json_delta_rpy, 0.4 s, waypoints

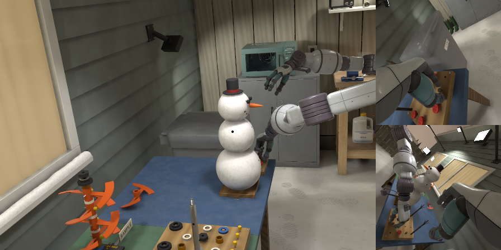R 719 -344 356, 46 32 -83, 33 80 49, 78, tips 21 9 153, 30 107 154, 6 107 154. L 771 -157 28, 17 14 -97, -64 77 0, 10, tips 21 -36 153, 23 -80 155, 8 -54 93. Base. Camera 484 1828 914, 31 -90 -32, -95 -30 -10

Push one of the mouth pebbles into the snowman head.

{"right": {"position": {"x": -0.5, "y": 0.1, "z": -0.3}, "thumb": {"thumb_x": 0.1, "thumb_y": -0.2, "thumb_z": 0.0}, "middle": {"middle_x": 0.1, "middle_y": -0.6, "middle_z": 0.0}}, "left": {"position": {"x": -0.3, "y": 0.1, "z": -4.7}, "rotation": {"roll": 0.0, "pitch": -0.1, "yaw": 0.0}, "grip": 0.08, "thumb": {"thumb_x": 0.0, "thumb_y": -1.0, "thumb_z": 0.0}, "index": {"index_x": -0.5, "index_y": 0.8, "index_z": 0.0}, "middle": {"middle_x": -0.2, "middle_y": -0.2, "middle_z": -0.6}}, "base": {"forward": 0.1, "left": 0.1, "turn_left": 0.0}}
